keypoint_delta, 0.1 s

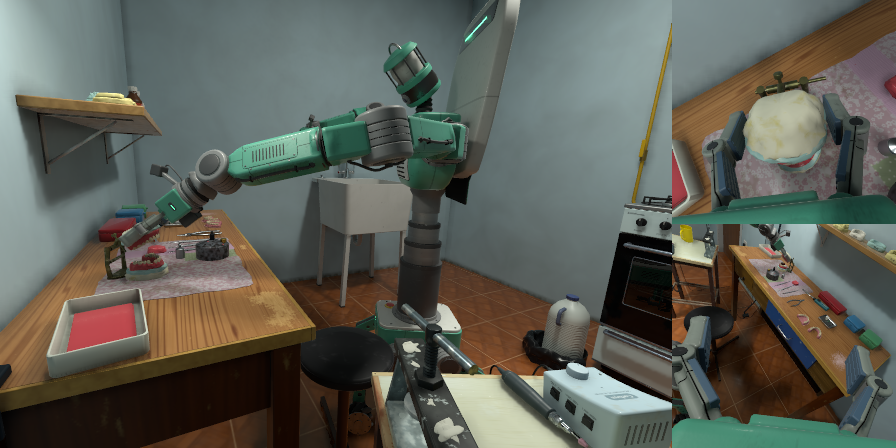R -171 -84 1544, -23 31 -92, -97 -9 21, 116. L -406 170 643, -78 61 -8, -10 0 99, 72. Base. Camera 391, 1 20 98, 100 -4 0

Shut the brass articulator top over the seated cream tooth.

R500500500 L506518500500500497499500505 B500500500
